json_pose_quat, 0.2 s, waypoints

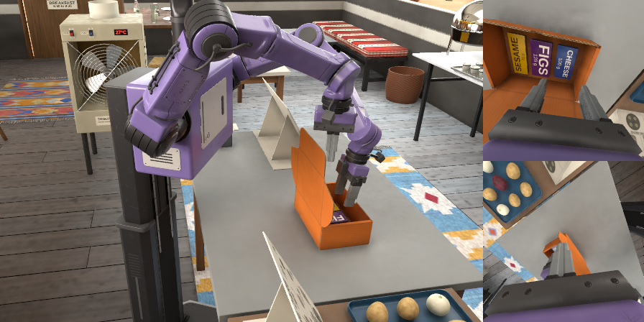R 444 -60 360, 0 0 -100, -99 -11 0, 0. L 484 116 147, -15 -8 -98, 49 -87 0, 63. Base. Camera 526 -1080 842, -26 85 -45, 95 30 1
{"right": {"position": [0.444, -0.060, 0.360], "rotation": [0.002, -0.744, 0.668, -0.001], "gripper": 0.000}, "left": {"position": [0.484, 0.116, 0.147], "rotation": [0.021, 0.963, 0.255, -0.084], "gripper": 0.063}, "base": [0.000, 0.000, 0.000]}

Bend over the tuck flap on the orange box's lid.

{"left": {"rotation": [0.022, 0.963, 0.254, -0.084]}, "base": [-0.002, 0.000, 0.024]}
